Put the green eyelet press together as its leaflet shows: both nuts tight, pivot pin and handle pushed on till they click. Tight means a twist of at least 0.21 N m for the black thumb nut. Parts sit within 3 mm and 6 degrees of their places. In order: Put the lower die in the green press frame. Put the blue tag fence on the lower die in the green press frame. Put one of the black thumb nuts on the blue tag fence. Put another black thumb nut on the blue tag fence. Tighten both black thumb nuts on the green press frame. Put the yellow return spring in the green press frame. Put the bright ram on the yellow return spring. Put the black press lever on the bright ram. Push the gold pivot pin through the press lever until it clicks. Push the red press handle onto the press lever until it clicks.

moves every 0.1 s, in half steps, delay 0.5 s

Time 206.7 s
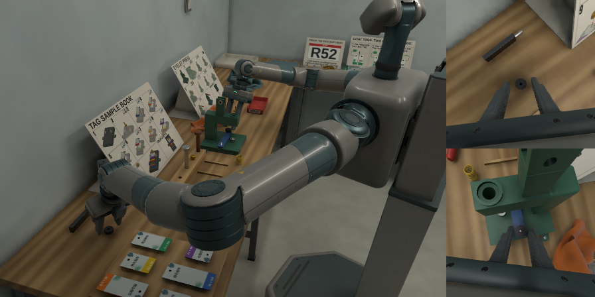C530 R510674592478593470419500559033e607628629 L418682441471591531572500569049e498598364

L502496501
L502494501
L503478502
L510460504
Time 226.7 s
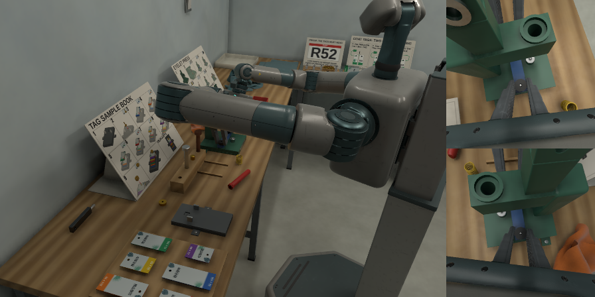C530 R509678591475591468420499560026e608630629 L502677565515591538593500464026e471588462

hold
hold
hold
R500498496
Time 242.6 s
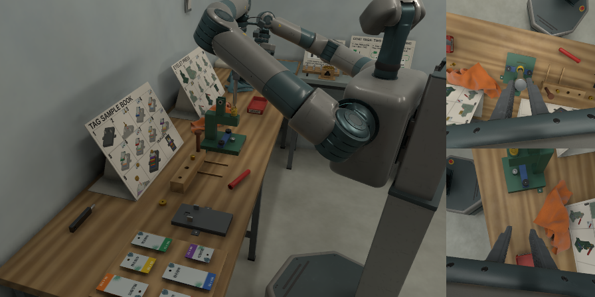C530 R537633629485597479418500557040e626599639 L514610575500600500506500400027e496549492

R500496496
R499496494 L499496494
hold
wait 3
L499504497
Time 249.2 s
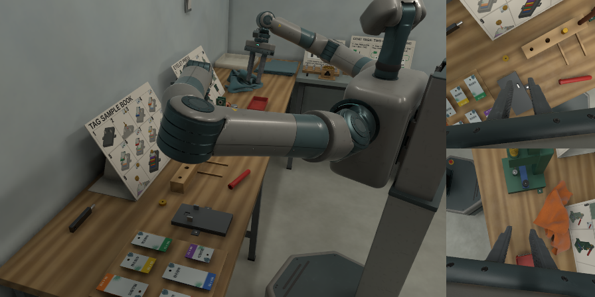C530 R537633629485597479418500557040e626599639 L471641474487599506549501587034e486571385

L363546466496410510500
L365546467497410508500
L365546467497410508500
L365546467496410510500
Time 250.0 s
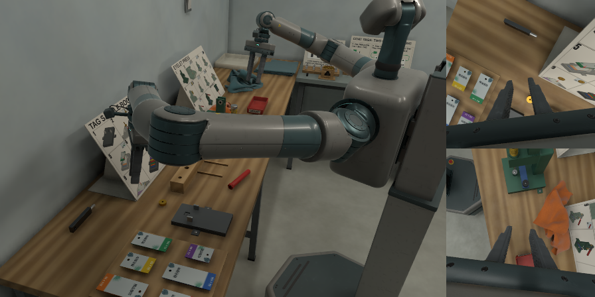C530 R537633629485597479418500557040e626599639 L430656463484598488456504590034e478577397

L493500500500496504500
hold
hold
L462512493501474503500
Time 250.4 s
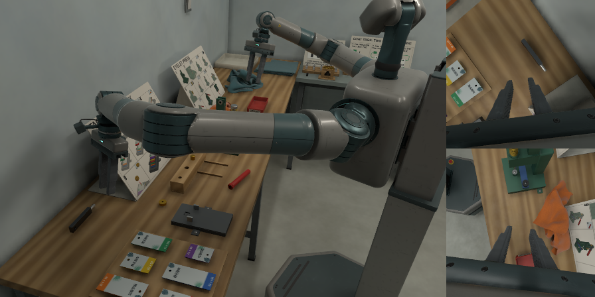C530 R537633629485597479418500557040e626599639 L412662459488597480423504564034e474580408

L426528482500450504500
L407546475500436504500
L414560475500440504500
L441564477500458504500
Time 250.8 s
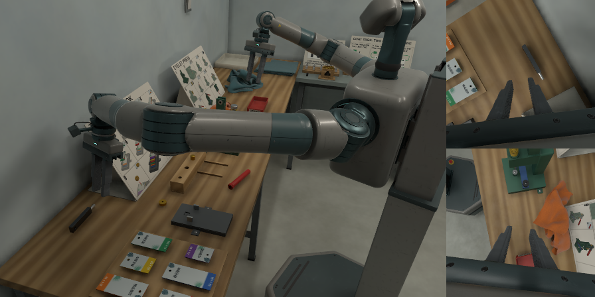C530 R537633629485597479418500557040e626599639 L410663458487597480421502561034e474581408

L468558483
L487540487
hold
L500508496499500502500
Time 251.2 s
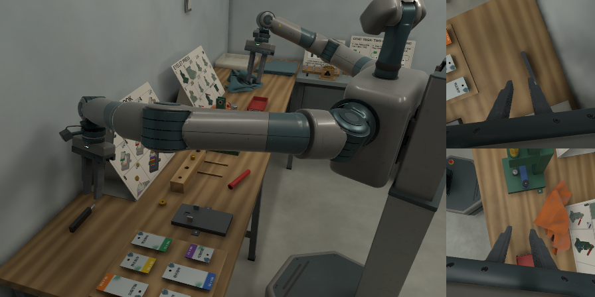C530 R537633629485597479418500557040e626599639 L400667456491597477409501542034e470585420

L501500498e497498517
L503498499e498496515
Le499496513
hold
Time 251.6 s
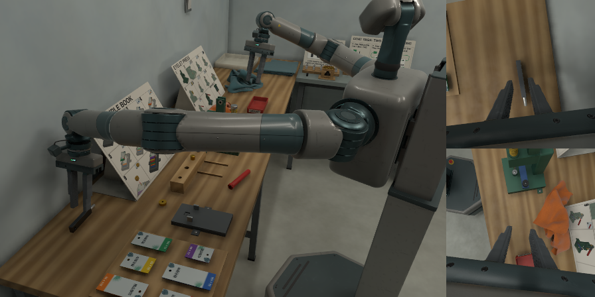C530 R537633629485597479418500557040e626599639 L395676454493597476404500528034e469591424

hold
hold
hold
hold
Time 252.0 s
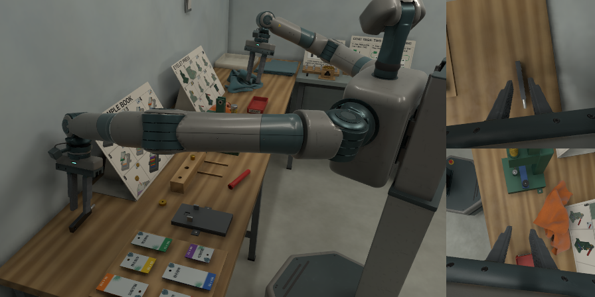C530 R537633629485597479418500557040e626599639 L394677454493597475404500528034e469590425

L503496502
L505496503
hold
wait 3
L501506498
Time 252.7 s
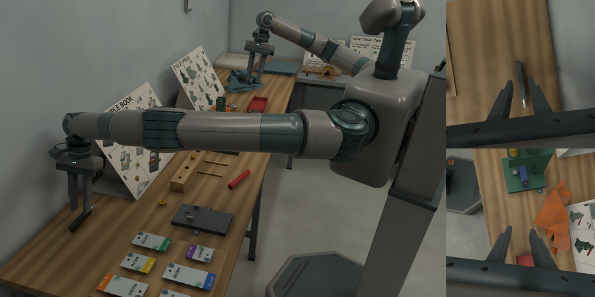C530 R537633629485597479418500557040e626599639 L394677454493597475404500529034e469590425

L500514496
L500528493500498500500
L500538493
L500540493500496500500
L499534494
L500522496
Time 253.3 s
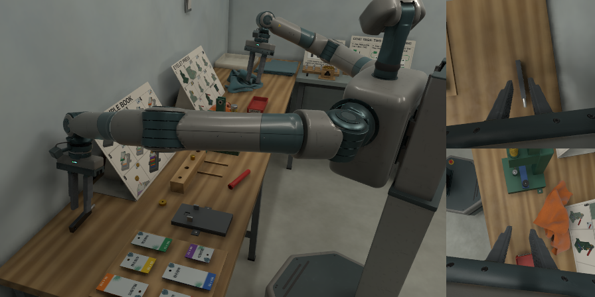C530 R537633629485597479418500557040e626599639 L395677454493597475404500529034e469590425

L502510497500500500466
hold
hold
hold
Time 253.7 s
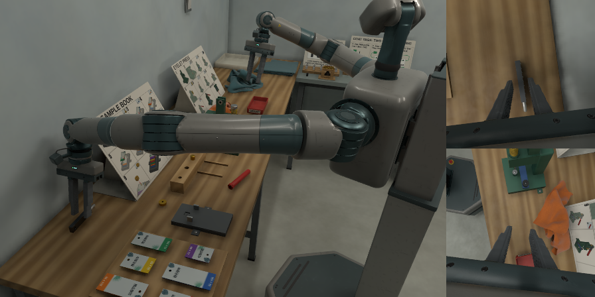C530 R537633629485597479418500557040e626599639 L394683453493597475404500527034e469594426

L503494499
L503478499
L503456502
L517418515500508500500
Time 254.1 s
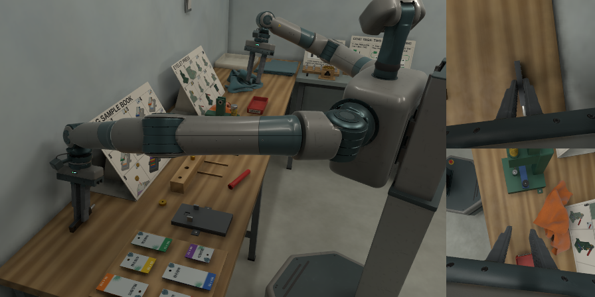C530 R537633629485597479418500557040e626599639 L394685453493597475404500527012e469594426

L530384531500518500500
L547360549500530500500
L558350558500536500500
L566354567500540500500
L572366573500542500500
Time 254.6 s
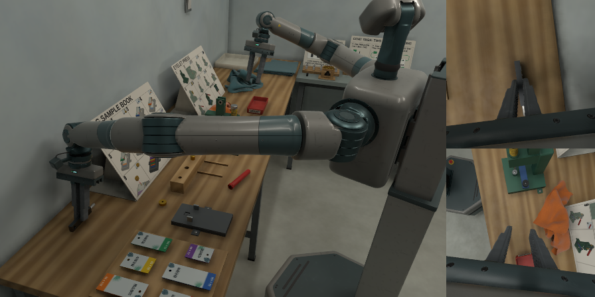C530 R536633629485597479418500557040e626599639 L394682453493597475404500527012e469592425

L584392588500542500500e513440499
L596422600500542500500e510448511
L609452613498542499500e506460525
L618476621499544497500e502468539
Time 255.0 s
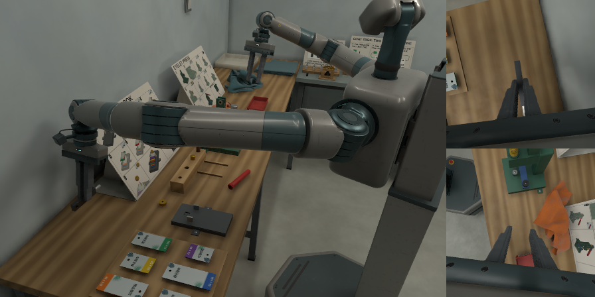C530 R537633629485597479418500557040e626599639 L400662460489597477409500541012e471580419

L624488627499544497500
L625494628501544498500
L626496631501542498500
L626496631501542498500
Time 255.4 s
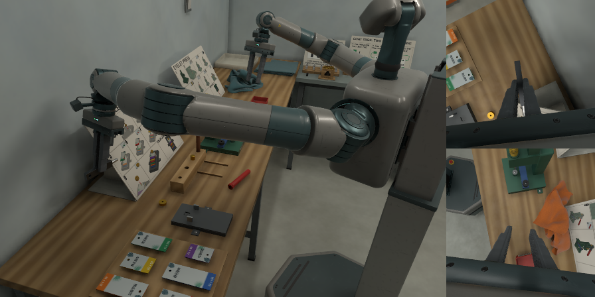C530 R537633629485597479418500557040e626599639 L412647473484596479420499560012e473571418

L626496631501542498500e500478587
L626492631501542498500e503476596
L627484629501542498500e507472601
L625474628501544498500e512472605
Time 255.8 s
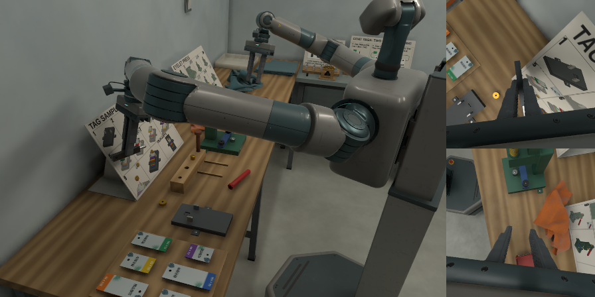C530 R537633629485597479418500557040e626599639 L430645491480596483436500576012e473567425

L624466627500544500500e518470608
L622462626500544500500e523470611
L625460625500542500500e528472614
L622458626501542498500e533474617
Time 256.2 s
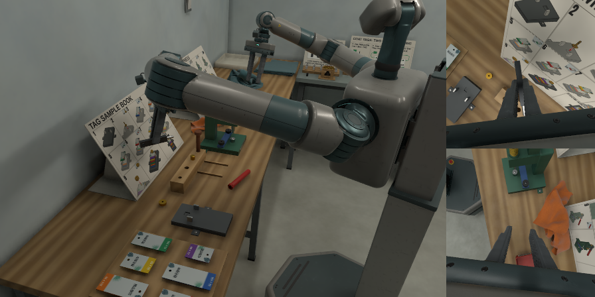C530 R537633629485597479418500557040e626599639 L449644511477596488454500589012e474563438

L623458624501542498500e538476616
L623458624501542498500e544478617
L623458624502542501500e551480619
L623456624502542501500e556482618
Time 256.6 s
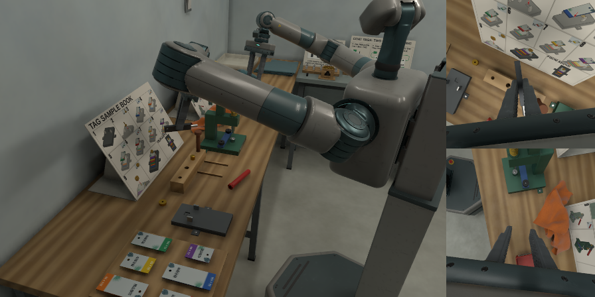C530 R537633629485597479418500557040e626599639 L467640531475596493475500597012e477558454

L621452623502542501500e562482616
L617452618501542498500e564486609
L599466598501536498500
L573486572501526498500
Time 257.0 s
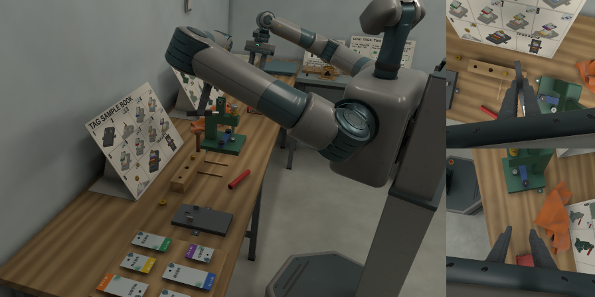C530 R537633629485597479418500557040e626599639 L486634550474597499497500600012e483554472

L543506541502516501500
L520518517
L508516505
L503510499
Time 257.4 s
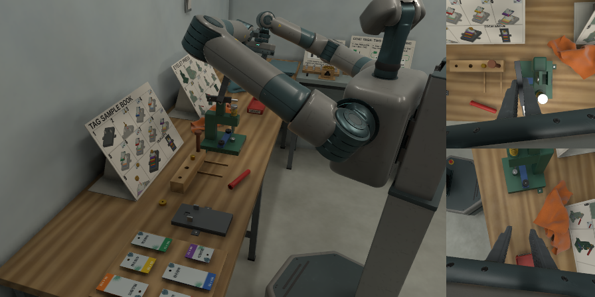C530 R537633629485597479418500557040e626599639 L504627569474597504519501598012e493551488

hold
hold
hold
hold
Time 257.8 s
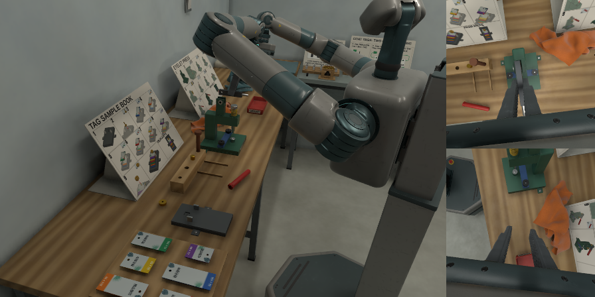C530 R537633629485597479418500557040e626599639 L511628577475597507528500596012e496552493

hold
L500496496
L499498494
L497498493
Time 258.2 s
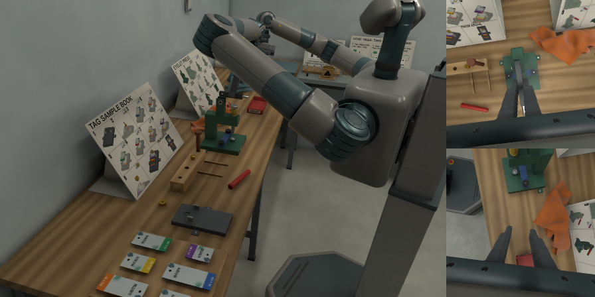C530 R537633629485597479418500557040e626599639 L511629577475597507528500596012e496553494

hold
hold
L500496496
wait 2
L502502497
L501508498
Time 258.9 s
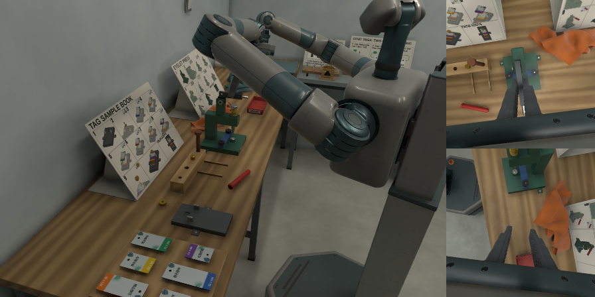C530 R537633629485597479418500557040e626599639 L511629576475597507528500596012e495553493

L501512498
L501514498
hold
hold
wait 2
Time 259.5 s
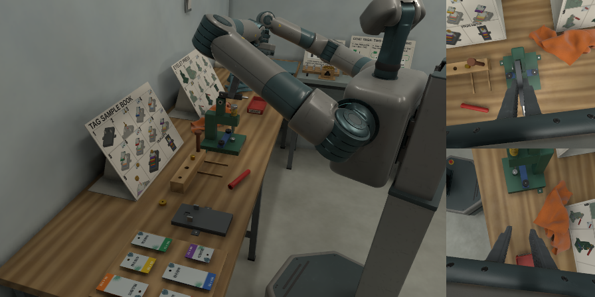C530 R537633629485597479418500557040e626599639 L511630576475597507528500596012e495553494

L502504497
L500512496
L500522496
L499524497
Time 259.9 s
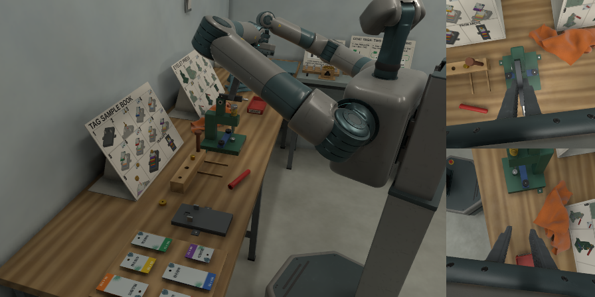C530 R537633629485597479418500557040e626599639 L511632576475597507528500596012e495554494

L499520497
L498512499
hold
L499500497501500498514
L499498497
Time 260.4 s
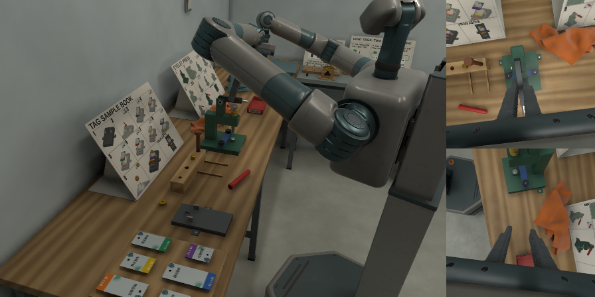C530 R537633629485597479418500557040e626599639 L511635576475597507528500596012e494556494

hold
hold
L501496498
L505480496
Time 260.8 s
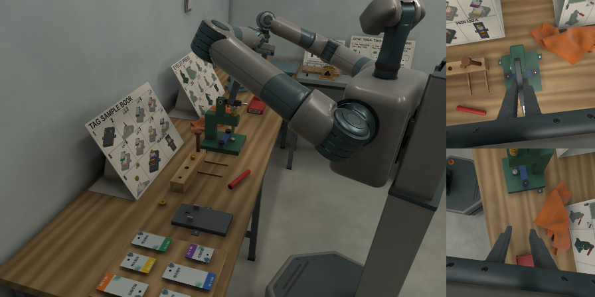C530 R537633629485597479418500557040e626599639 L510637577475597507528500596026e494557495

L508462491500502500514
L500448477498514496500
L486442458495532492500
L462450436493552489500
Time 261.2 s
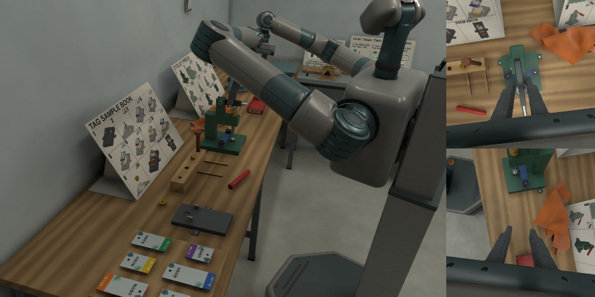C530 R537633629485597479418500557040e626599639 L510637577476597507528500596026e494557494

L446460421492568483500
L434474409488578481500
L428484403487584480500
L425492401483586482500
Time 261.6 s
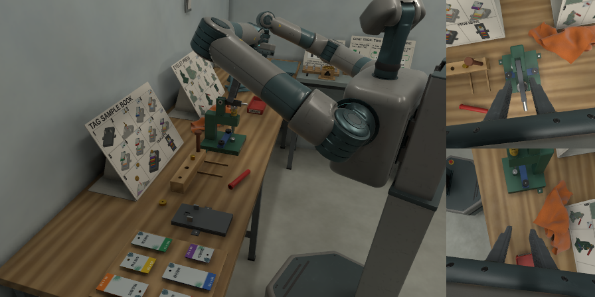C530 R537633629485597479418500557040e626599639 L510631574477597508533500594040e493554491

L425498401481586486500
L428512403477586488500
L436530410476586490500e474540455
L443558422475586494500
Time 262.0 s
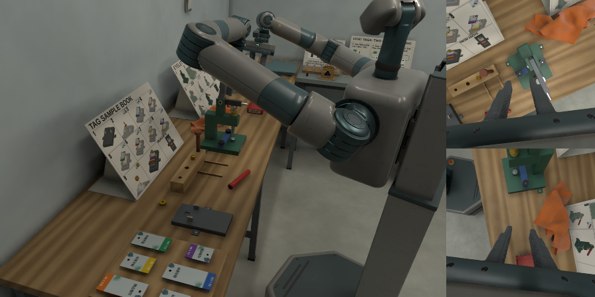C530 R537633629485597479418500557040e626599639 L501626562489599509566500575040e483558475

L451582434475584499500
L456600442475584503500
L458606446475586503500
L459608448475586503500
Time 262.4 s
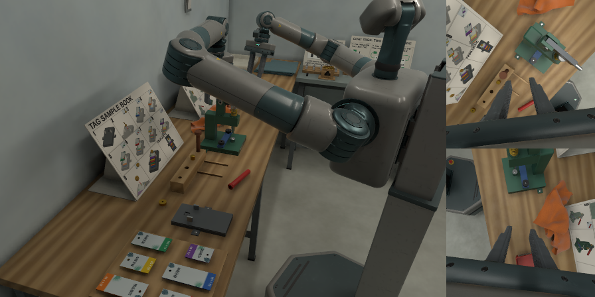C530 R537633629485597479418500557040e626599639 L490627548499600501592501539040e477564463

L461608450475584503500
L463608453477572502500
L469606459482558503500
L477590469489538503500
